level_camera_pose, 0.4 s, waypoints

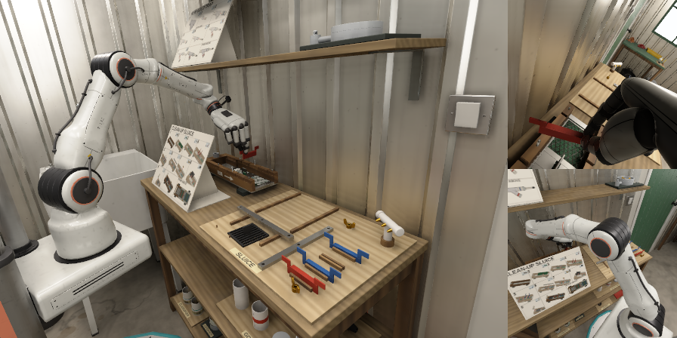R -70 315 1165, 17 98 4, 69 -9 -72, 0, tips 23 58 176, 25 76 178, 9 64 89, -15 61 79, -31 59 72. Base. Camera 483, -2 33 94, 100 7 0
R483579541517598504569491428000t500500500i500500500m500500500r500500500l500500500 B500500500

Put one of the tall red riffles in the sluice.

R460585565513599494543489411000t503517494i502480492l501500500
